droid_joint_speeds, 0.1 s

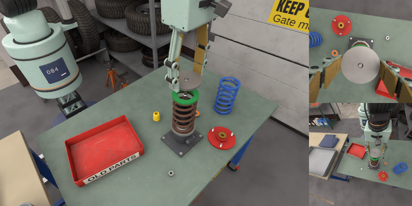R joints -16 41 86 0 52 -164, 860 236 330, 1 0 -100, -1 -100 0, 90. Torso joints 151. Camera 1141 -109 665, -56 43 -71, 66 75 -6

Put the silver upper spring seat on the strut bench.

[-0.03, -0.13, -0.09, 0.00, 0.22, 0.04, 0.54, 0.000]
